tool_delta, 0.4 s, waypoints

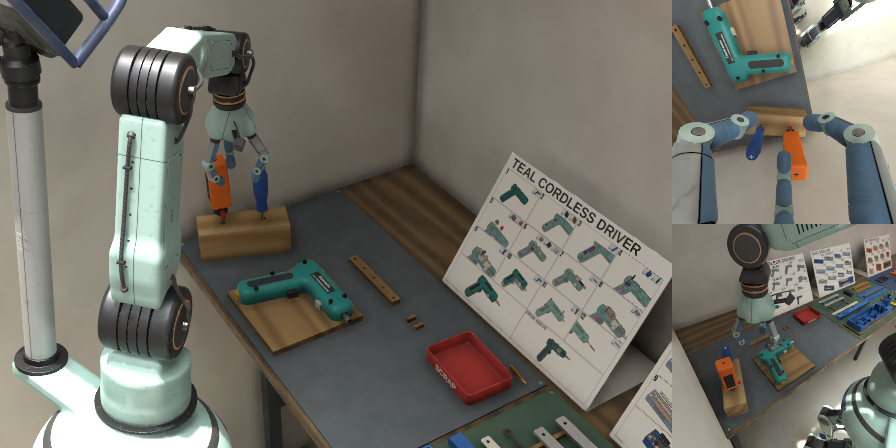R -193 1002 1518, -1 100 0, -97 -1 26, 55, tips 0 -41 145, 28 17 145, -29 17 144. Base. Camera 1263, 0 59 80, 100 0 0

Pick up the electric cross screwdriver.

R463527500501499426517t500497501i510506502m490505502 B500500500
